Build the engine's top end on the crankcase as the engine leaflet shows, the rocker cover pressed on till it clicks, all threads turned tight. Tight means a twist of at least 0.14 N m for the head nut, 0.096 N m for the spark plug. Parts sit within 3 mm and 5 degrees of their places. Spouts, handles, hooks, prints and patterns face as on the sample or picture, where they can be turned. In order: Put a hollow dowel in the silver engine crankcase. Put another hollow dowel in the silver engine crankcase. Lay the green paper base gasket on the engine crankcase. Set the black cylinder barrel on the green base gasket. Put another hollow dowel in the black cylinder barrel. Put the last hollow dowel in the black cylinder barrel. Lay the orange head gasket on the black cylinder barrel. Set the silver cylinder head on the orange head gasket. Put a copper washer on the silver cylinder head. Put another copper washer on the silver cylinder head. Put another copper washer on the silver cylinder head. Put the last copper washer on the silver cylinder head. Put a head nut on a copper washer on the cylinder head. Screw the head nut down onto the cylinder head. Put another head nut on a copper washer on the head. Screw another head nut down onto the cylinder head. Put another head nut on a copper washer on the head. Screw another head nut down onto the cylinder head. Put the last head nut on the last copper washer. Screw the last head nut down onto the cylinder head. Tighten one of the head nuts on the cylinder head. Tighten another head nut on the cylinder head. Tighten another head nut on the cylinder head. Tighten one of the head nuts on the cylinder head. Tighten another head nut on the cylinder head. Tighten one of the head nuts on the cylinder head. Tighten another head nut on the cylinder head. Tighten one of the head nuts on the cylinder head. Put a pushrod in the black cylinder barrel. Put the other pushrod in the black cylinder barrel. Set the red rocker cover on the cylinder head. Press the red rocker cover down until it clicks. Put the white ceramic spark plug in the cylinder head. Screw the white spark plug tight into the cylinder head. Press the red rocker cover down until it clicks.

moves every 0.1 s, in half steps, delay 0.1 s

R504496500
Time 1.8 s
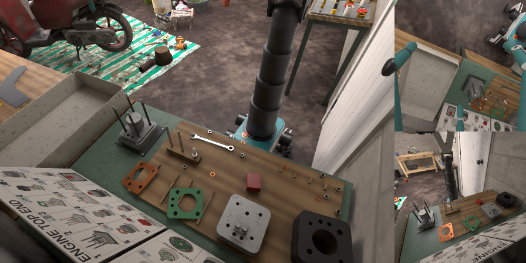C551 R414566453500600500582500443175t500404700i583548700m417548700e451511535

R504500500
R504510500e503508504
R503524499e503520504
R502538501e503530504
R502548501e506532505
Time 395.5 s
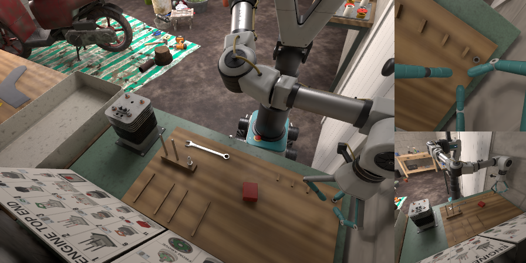C551 R580658303499600500589501455029t500479666i518510666m482510666e521590373

Rt500504498i495497498m505497498
Rt500513492i484491491m516491491
Rt500501500i500499500m500500501
R504500502499502502500t500494503i507504503m493504503
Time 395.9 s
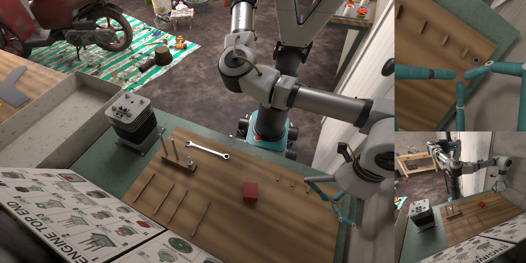C551 R580658303500600500589501455006t500489662i507504662m493504662e521590373

R506508505495502506500t500484505i516509505m484509505
R510518507491500509500t500487501i513508501m487507501
R511526508488500510500
R510528507491500509500i504502500
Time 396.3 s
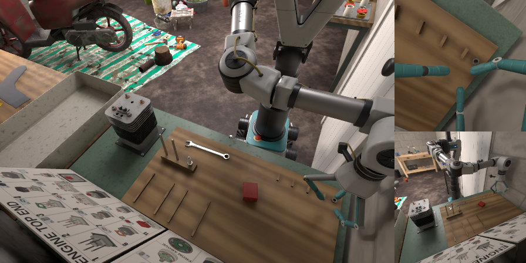C551 R581660303497600497589502455041t500473667i523513667m477513668e521591373

R506528505t500499500
R504524502496500503500
R502524501
R502522501
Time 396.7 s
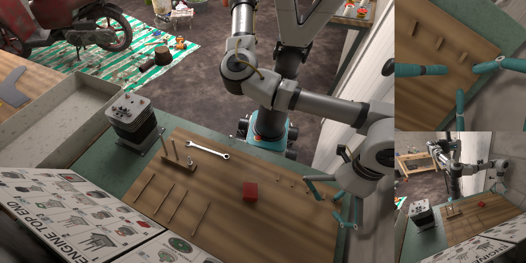C551 R581664304493600494589503455046t500471667i525514667m475514667e522593374

R502516501
hold
R496502498
R489500494i501501502
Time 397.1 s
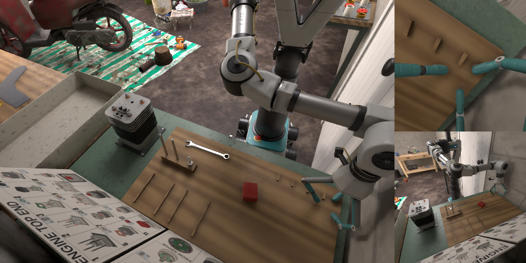C551 R581667303494600494589503455045t500471667i525514666m475514667e522595375

R483500489
R481500488
R480500487
R480500487i502502503e495490497
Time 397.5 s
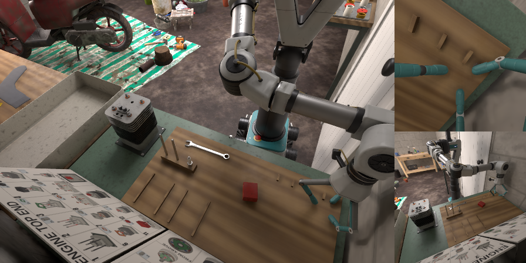C551 R579667302494600494589503455045t500471667i524514666m475514667e522594375

R478500486
R480502487
R479502489i503501502
R481502490i503501503
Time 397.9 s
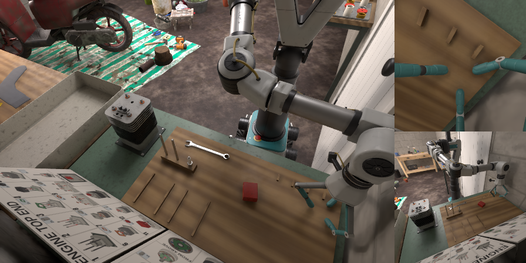C551 R576667300494600494589503455045t500471667i525515667m475514667e520593374

R486502493
R493500496
R498490499
R504476502
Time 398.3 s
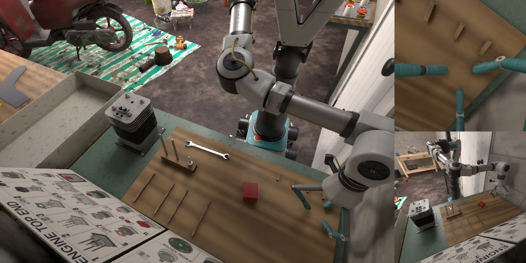C551 R573666298494600494589503455046t500471667i526515667m475514667e520592374

R517462511504494497500
R532450521508490493500t500502500i498499499m502499500
R537456524512488490500t500508500i492495498m507496500
R535466523511490492500t500511500i490494498m510494500
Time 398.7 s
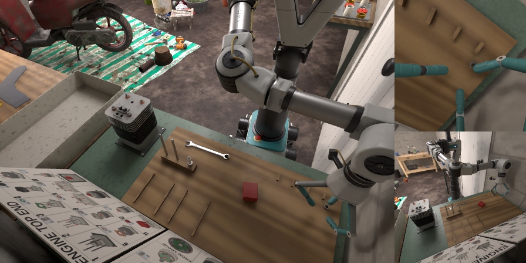C551 R576661300496600496590502457045t500472667i526515669m476514667e519591374

R524480515507494495500t500505500i492495499m504498500
Rt500504500i495497499m504498500
Rt500503499i497498498m503498498
Rt500511494i489494493m512493493
